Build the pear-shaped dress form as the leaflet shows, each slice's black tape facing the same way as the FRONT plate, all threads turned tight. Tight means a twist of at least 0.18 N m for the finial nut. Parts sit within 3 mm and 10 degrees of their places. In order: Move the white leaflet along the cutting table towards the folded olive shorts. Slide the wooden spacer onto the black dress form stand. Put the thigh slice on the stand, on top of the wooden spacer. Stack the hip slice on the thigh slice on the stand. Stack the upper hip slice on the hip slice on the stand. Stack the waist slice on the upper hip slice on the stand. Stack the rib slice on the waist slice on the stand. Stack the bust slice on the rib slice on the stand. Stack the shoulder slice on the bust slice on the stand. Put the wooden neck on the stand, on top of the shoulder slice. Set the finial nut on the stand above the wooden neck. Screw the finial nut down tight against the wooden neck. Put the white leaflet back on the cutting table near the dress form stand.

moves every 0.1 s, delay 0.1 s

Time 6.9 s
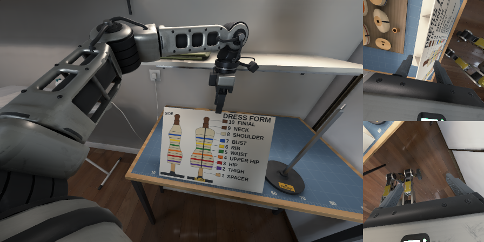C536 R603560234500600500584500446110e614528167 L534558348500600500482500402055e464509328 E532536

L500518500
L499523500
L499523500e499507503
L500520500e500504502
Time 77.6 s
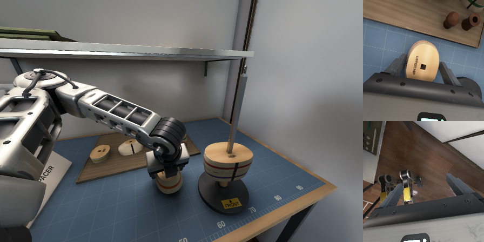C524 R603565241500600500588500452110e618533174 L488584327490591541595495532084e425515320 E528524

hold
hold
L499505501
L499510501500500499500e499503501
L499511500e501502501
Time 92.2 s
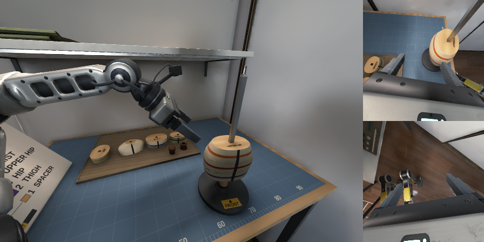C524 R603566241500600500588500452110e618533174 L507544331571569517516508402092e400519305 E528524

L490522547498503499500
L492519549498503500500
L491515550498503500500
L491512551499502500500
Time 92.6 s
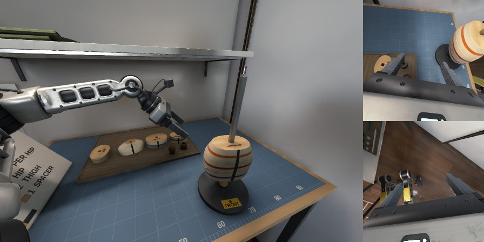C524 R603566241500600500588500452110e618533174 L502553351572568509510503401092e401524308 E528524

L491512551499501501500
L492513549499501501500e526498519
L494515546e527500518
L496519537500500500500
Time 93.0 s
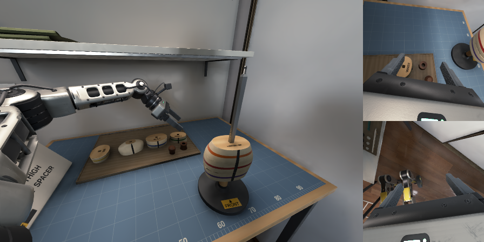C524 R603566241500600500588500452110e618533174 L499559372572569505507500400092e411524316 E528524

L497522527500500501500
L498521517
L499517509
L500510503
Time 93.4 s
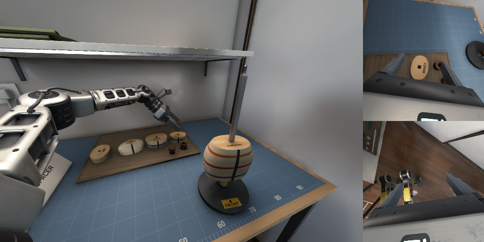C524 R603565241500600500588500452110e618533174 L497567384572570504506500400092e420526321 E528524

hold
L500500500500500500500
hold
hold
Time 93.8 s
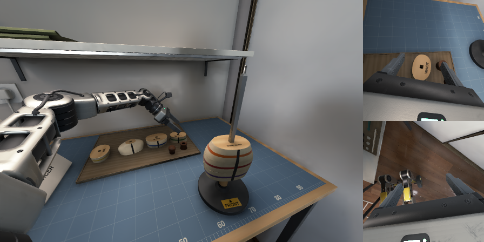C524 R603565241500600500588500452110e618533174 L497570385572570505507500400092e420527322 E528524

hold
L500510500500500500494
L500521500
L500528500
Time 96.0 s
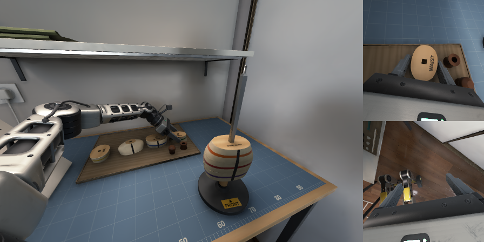C524 R603565241500600500588500452110e618533174 L497585385572569505507500400065e420534323 E528524

L501473497501499500500
L503467494
L507465484501498500500
L512466472501496499500
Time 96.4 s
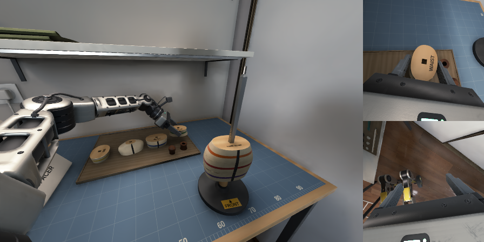C524 R603566241500600500588500452110e618533174 L498573383572569506508501400065e418529321 E528524

L515470461502495499500
L517474456502496498500
L518474454501496498500
L517473455501496498500
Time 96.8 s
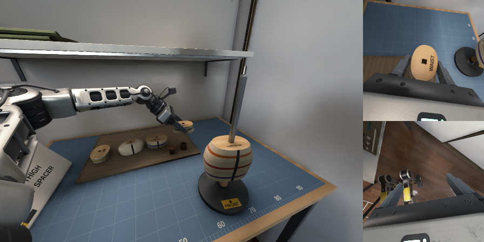C524 R603566241500600500588500452110e618533174 L505561366572568513515504401065e410523315 E528524

L515469457501497498500
L513465459501497499500
L511460462500498499500
L509457466500498500500
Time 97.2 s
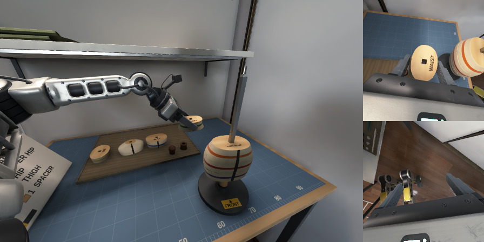C524 R603566241500600500588500452110e618533174 L511547348573566519520505402065e405518310 E528524

L507454472
L506450478499500501500
L504447486498501501500
L502446492497501501500e514475496
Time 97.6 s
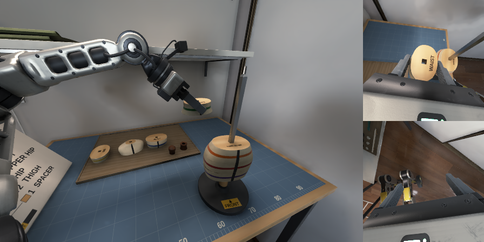C524 R603566241500600500588500452110e618533174 L514526337572567519521505402065e407510307 E528524

L502447496497502501500e516475496
L502448498498502501500e519477497
L501455500498502501500e518480497
L501462500
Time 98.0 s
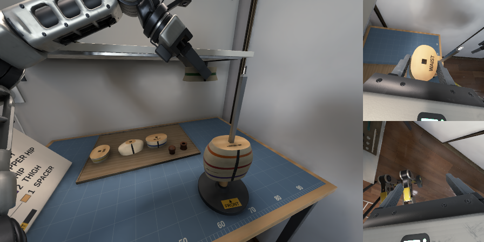C524 R603566241500600500588500452110e618533174 L514503335571569514518501402065e414500306 E528524

L500471501499501500500
L500479501499501501500
L500489501
hold
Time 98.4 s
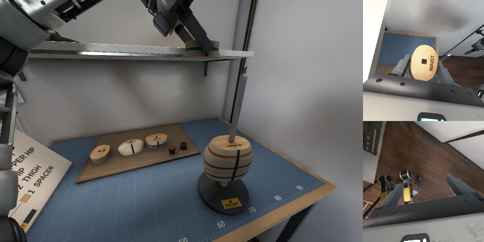C524 R603566241500600500588500452110e618533174 L514492336571570512517500401065e420494305 E528524

hold
hold
hold
L506500494
L513499486
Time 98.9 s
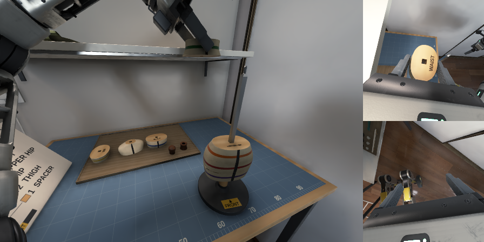C524 R603566241500600500588500452110e618533174 L514492335571570512517500401065e421494305 E528524

L521499478
L525499474
L526501472500501500500
L525502473e511488494
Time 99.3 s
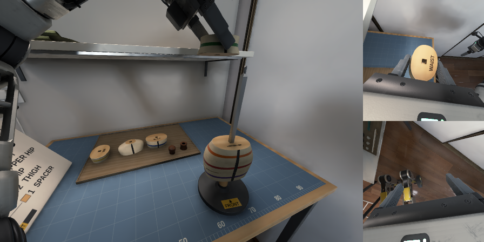C524 R603566241500600500588500452110e618533174 L523492326571570512517500401065e424491304 E528524

L521503478
L516504483
L511505489
L506506492
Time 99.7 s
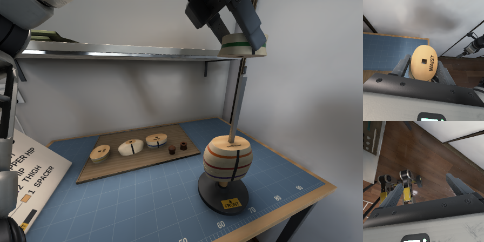C524 R603566241500600500588500452110e618533174 L532494317571570511516500401065e428487302 E528524

L503507496
L501509498
L501510500
L500510500
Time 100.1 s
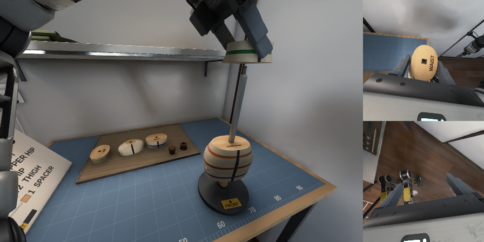C524 R603566241500600500588500452110e618533174 L533497315571570511516500401065e428487302 E528524

L500511500
L500514500
L500516501
L499517500
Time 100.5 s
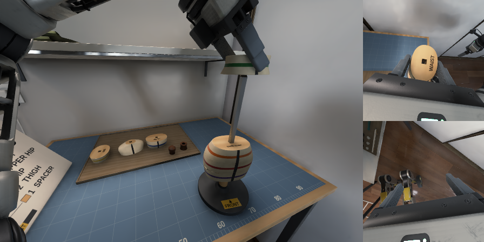C524 R603566241500600500588500452110e618533174 L533502315571570511516500401065e427488303 E528524

L499522500e494505501
L500529500e493506502
L500537500e493509504
L499544500e493511506
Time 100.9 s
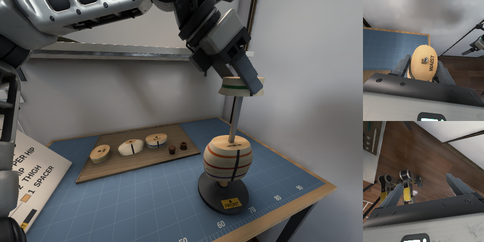C524 R603566241500600500588500452110e618533174 L533513315571570511516500401065e425490304 E528524

L499547500e494510507
L500546500e496509507
L500540500e499507505
L499533500e500506504
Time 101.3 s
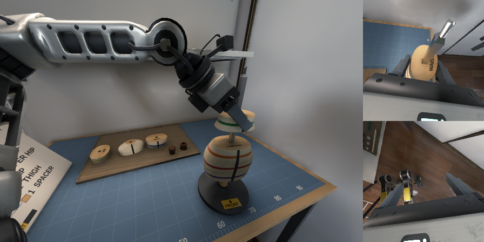C524 R603566241500600500588500452110e618533174 L533533315571570511516500401065e422495307 E528524

L499523500e500503503
L499516500500500500521e500502502
L499508499e500501501
hold
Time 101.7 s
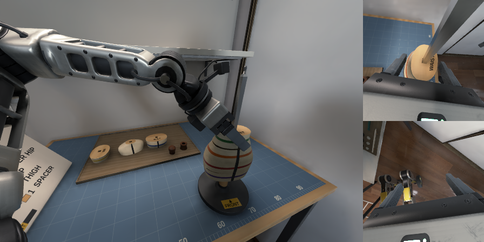C524 R603565241500600500588500452110e618533174 L533542315571570511516500401086e422496308 E528524

L500500500
hold
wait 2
L493493499
L486485498
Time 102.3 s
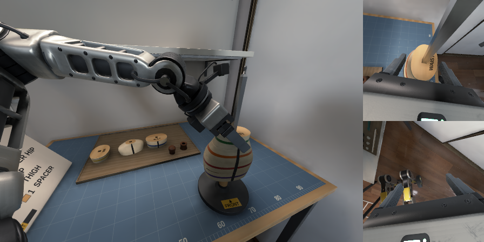C524 R603566241500600500588500452110e618533174 L533542315571570511516500401086e422497308 E528524

L480480497
L479479496
L482482496
L486486497e489510499
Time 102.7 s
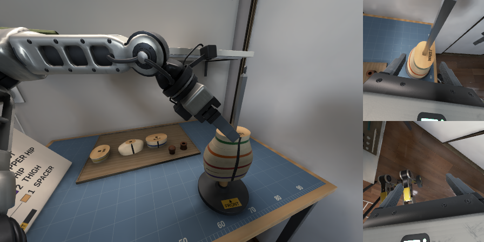C524 R603566241500600500588500452110e618533174 L524533314571569512516500401086e414500306 E528524

L492493499
hold
hold
hold
hold
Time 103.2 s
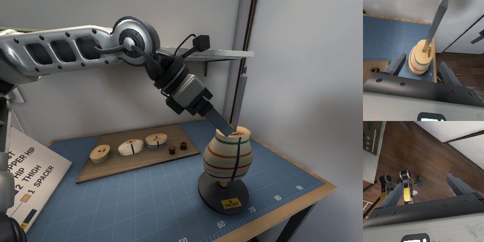C524 R603566241500600500588500452110e618533174 L521531313571570511516500401086e411502305 E528524

B498500500
L500499500 B490500500
B475500500
B461500500
B456500500
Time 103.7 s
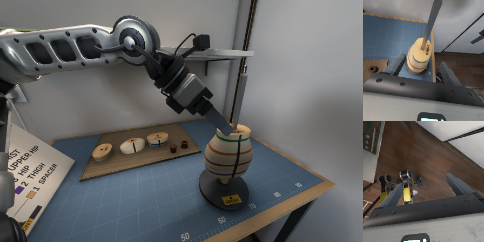C524 R603566241500600500588500452110e617533173 L521531313571570511516500401086e411502305 E528524

B462500500
B478500500
hold
hold
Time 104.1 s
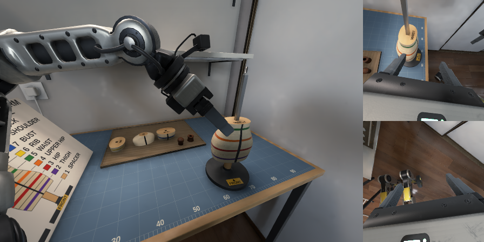C524 R603565241500600500588500452110e618533174 L521530313571569512516500401086e411502306 E528524

hold
hold
hold
hold
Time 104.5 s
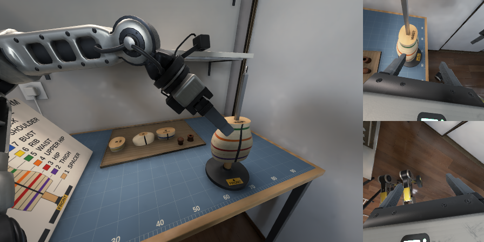C524 R603566241500600500588500452110e618533174 L521531313571570511516500401086e411502305 E528524

R500499500 L500499500
R500495500e500495500 L500495500e500495500
R500489500e500489500 L500489500e500489500
R500484500e500483500 L500484500e500483500
R500480500e500480500 L500480500e500480500
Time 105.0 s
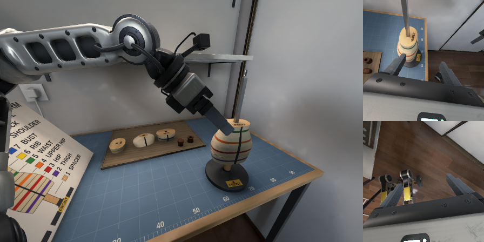C524 R603565241500600500588500452110e618533174 L521530313571570511516500401086e411503305 E528524

R500475500e500477501 L500475500e500478500
R500474500e500477501 L500473500e501477500
R500475500e500477501 L500475500e500477500
R500478500e500477500 L500478500e500478500
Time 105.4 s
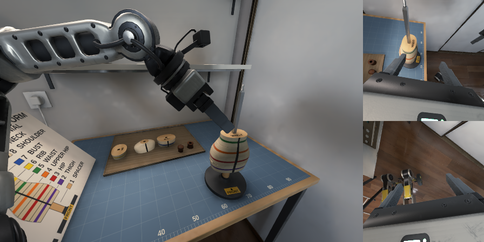C524 R603564241500600500588500452110e618533174 L521529313571570511516500401086e411503305 E528524

R500479500e500478500 L500479500e500478500
R500479500e500478500 L500479500e500478500
R500478500e500478500 L500479500e500478500
R500478500e500478500 L500478500e500478500
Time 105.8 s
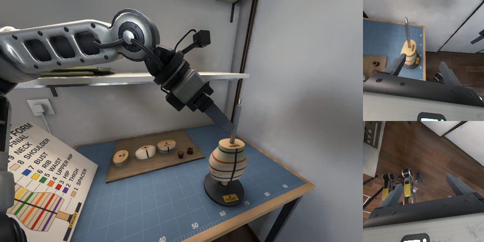C524 R603564241500600500588500452110e618533174 L521529313571570511516500401086e411503305 E528524

R500478500e500478500 L500478500e500478500
R500479500e500478500 L500478500e500478500
R500478500e500478500 L500478500e500478500
R500478500e500478500 L500479500e500478500
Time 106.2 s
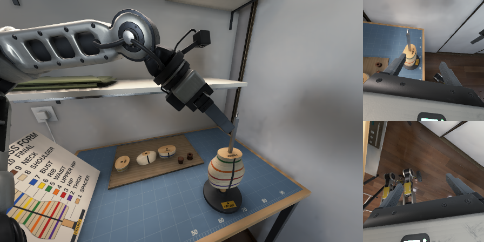C524 R603564241500600500588500452110e618532174 L521529313571570511516500401086e411502305 E528524

R500477500e500478500 L500477500e500478500
R500478500e500478500 L500478500e500478500
R500478500e500478500 L500478500e500478500
R500479500e500478500 L500479500e500478500
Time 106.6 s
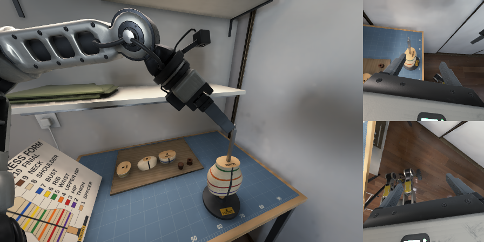C524 R603564241500600500588500452110e618533174 L521529313571570511516500401086e411503305 E528524

R500481500e500480499 L500481500e500479500
R500486500e500482498 L500486500e499481501
R500492500e500489499 L500491500e499488500
hold
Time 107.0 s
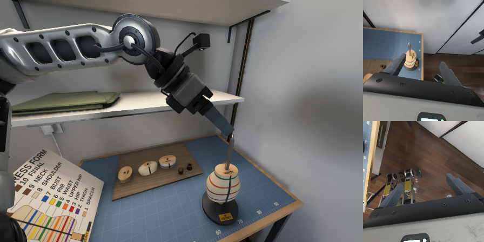C524 R603566241500600500588500452110e618534174 L521531313571570511516500401086e411503305 E528524

hold
hold
hold
R500499500 L495508503500500500506
L490517506500500499500
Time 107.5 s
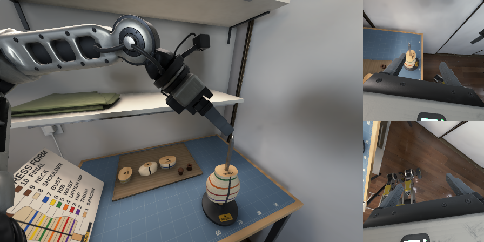C524 R603566241500600500588500452110e618533174 L521530313571570511516500401086e411502305 E528524

L485525510
L482531513501501499500
L479537516501501498500
L477541518501500498500
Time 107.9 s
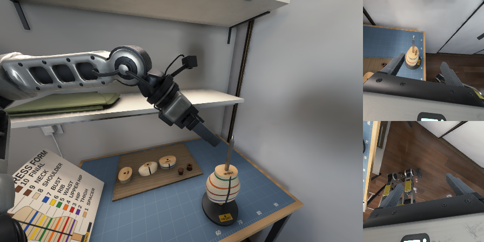C524 R603565241500600500588500452110e618533174 L516540317572569511516500401092e405511306 E528524

L477543520501500498500
L477544521501500498500
L478543522500499498500
L478543523500499498500
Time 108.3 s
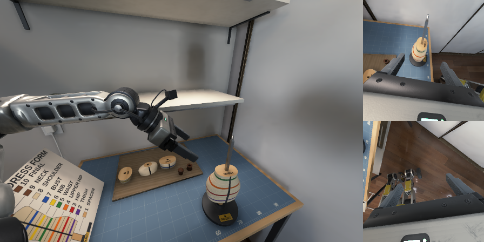C524 R603565241500600500588500452110e618533174 L505561327575565512515501401092e393531301 E528524

L478543525500498497500
L478542526500497497500
L478540528500497497500
L478540529500496496500
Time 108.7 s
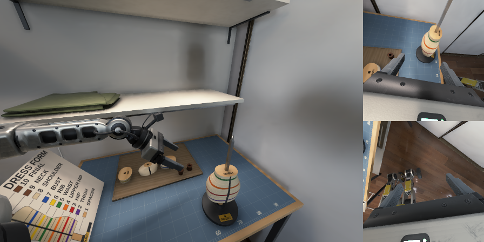C524 R603565241500600500588500452110e618533174 L496579338577562514518500402092e389540297 E528524

L477539530499494495500
L476537531499493495500
L472536530500491496500
L468535527501489497500
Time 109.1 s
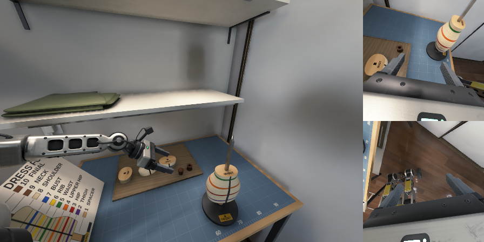C524 R603565241500600500588500452110e618533174 L487594349580557519525497403092e389541296 E528524

L462532523502486498500
L457530520502483499500
L452526516502480501500e490503484
L449522513502478502500e489501481
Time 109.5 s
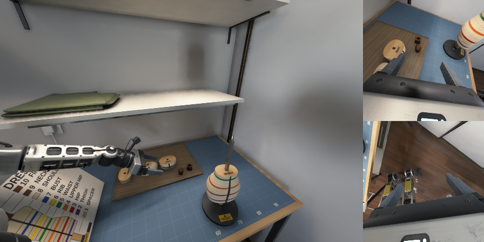C524 R603565241500600500588500452110e618533174 L471608360576554536544497410092e387543293 E528524

L451516510501475503500
L455512509500473503500
L462505508499472503500
L467502508497472502500
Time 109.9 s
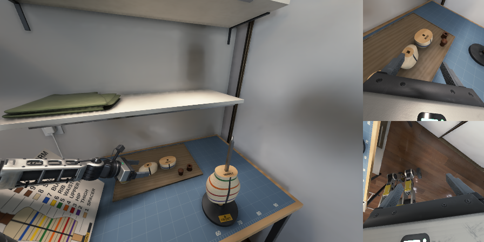C524 R603566241500600500588500452110e618533174 L450616365556556561573501432092e383544285 E528524

L472500507496472502500
L474497508496472502500
L477497507495473502500
L479497506495473501500
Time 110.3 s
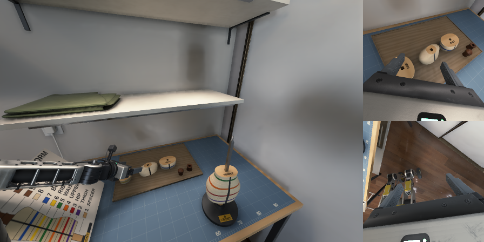C524 R603566241500600500588500452110e618533174 L436616368521561576596501472092e383541285 E528524

L480498505495473500500
L482500505496475500500
L485504506496478500500
L488507505497481500500
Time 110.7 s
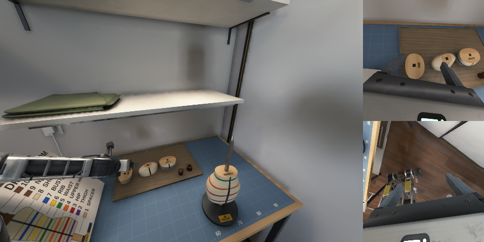C524 R603566241500600500588500452110e618533174 L429616370496566575600500506092e385542289 E528524

L491510504498486500500
L494512503499491500500
L497509501
hold
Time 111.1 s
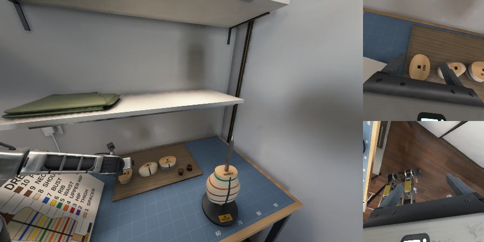C524 R603566241500600500588500452110e618533174 L425620372480569570596500527092e388543295 E528524

hold
hold
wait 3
L501500501
hold
